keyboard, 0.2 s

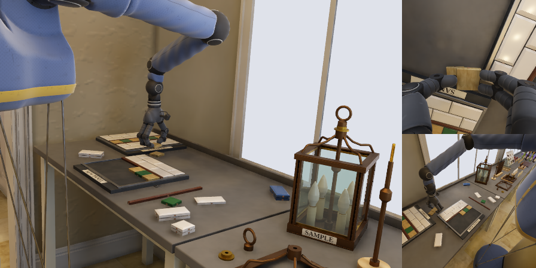R -183 493 1898, 3 100 3, -60 4 -80, 42, tips 0 -35 159, 15 30 160, -15 30 160. Base. Camera 553, 1 22 98, 100 -6 0

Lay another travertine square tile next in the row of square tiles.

> a13 r4 s40 i1 e3 l1 x15
